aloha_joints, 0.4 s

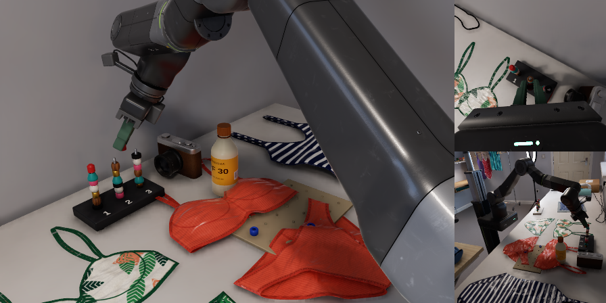R joints 5 64 39 26 60 120, 830 -46 160, 35 35 -87, 70 -71 0, 14. Torso joints 457. Base. Camera 77 274 526, 70 -55 -45, -62 -78 -1
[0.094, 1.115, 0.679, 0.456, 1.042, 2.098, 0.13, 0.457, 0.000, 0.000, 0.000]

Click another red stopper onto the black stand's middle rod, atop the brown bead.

[0.084, 1.137, 0.662, 0.457, 1.029, 2.103, 0.00, 0.457, 0.000, 0.000, 0.000]
